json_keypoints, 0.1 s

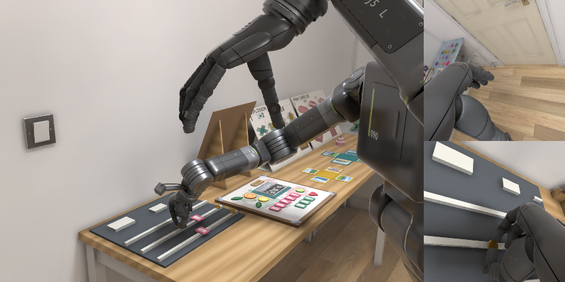R 523 -304 35, 0 0 -100, 42 -91 0, 5, tips 18 32 107, 18 60 108, 7 44 65, -10 40 58, -22 41 53. L 420 285 494, 0 0 -100, -100 0 0, 96, tips 15 12 123, 21 -106 124, 4 -106 125, -13 -107 122, -28 -104 102. Base. Camera 473 798 609, -4 -96 -27, -100 5 0
{"right": {"points": [523.8, -304.5, 154.6, 518.1, -292.9, 34.6, 528.6, -315.4, 34.6], "thumb": [17.8, 32.1, 106.5], "index": [18.0, 60.0, 108.3], "middle": [6.8, 44.0, 65.2], "ring": [-9.9, 40.5, 58.0], "little": [-21.6, 40.6, 53.0]}, "left": {"points": [419.7, 285.6, 614.3, 361.6, 285.4, 494.4, 477.6, 285.4, 494.3], "thumb": [15.0, 12.0, 123.1], "index": [21.1, -105.7, 124.2], "middle": [4.0, -106.2, 125.3], "ring": [-12.5, -106.9, 121.5], "little": [-28.1, -104.4, 102.2]}, "base": [0.0, 0.0, 0.000]}

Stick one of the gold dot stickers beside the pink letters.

{"right": {"points": [479.6, -319.3, 165.7, 474.7, -309.8, 45.8, 483.2, -328.0, 45.6], "thumb": [17.5, 36.0, 103.7], "index": [19.0, 53.1, 104.5], "middle": [6.8, 45.0, 62.5], "ring": [-9.9, 41.3, 56.2], "little": [-21.5, 41.5, 51.3]}, "left": {"points": [419.3, 285.4, 614.0, 361.3, 285.2, 494.0, 477.3, 285.2, 494.0]}, "base": [0.1, -0.1, 0.000]}
